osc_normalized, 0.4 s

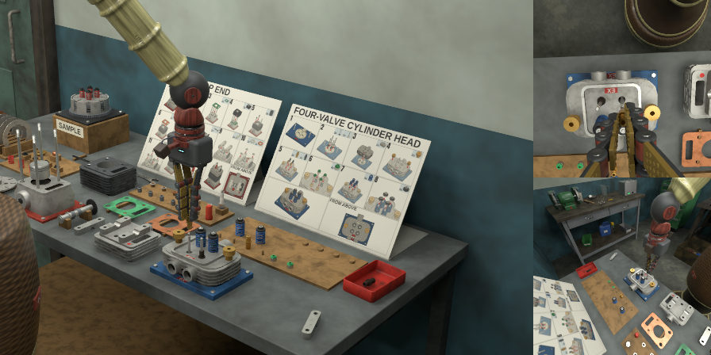R 520 117 159, 0 1 -100, -75 66 1, 7. Base. Camera 596 -1530 929, 5 92 -38, 100 -4 3

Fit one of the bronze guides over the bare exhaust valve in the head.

[-0.008, -0.013, -0.057, 0.000, 0.000, 0.000, 1.00, 0.000, 0.000, 0.000]
